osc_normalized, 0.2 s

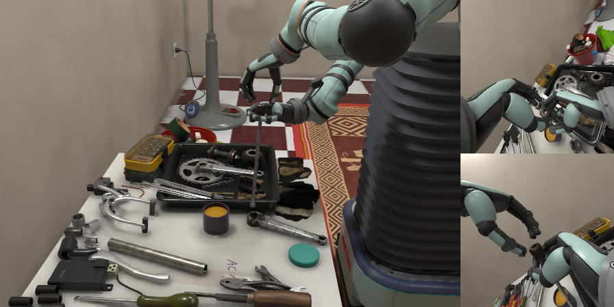R 492 80 604, 37 93 0, 93 -37 0, 0, tips 14 34 89, 17 41 91, 5 38 52. L 481 52 647, -1 -1 -100, -93 37 0, 34, tips 13 -16 104, 18 -62 105, 4 -63 106. Camera 483 937 969, 7 -88 -46, -100 -8 0

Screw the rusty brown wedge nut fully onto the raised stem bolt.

[0.000, 0.000, 0.000, 0.000, 0.000, 0.000, 0.99, 0.000, 0.000, 0.000, 0.000, 0.000, 0.000, 0.000, 0.000, 0.000, 0.002, -0.002, -0.021, 0.007, 0.004, 0.005, 0.14, 0.000, 0.000, 0.000, 0.000, 0.000, 0.000, 0.000, 0.000, 0.000]
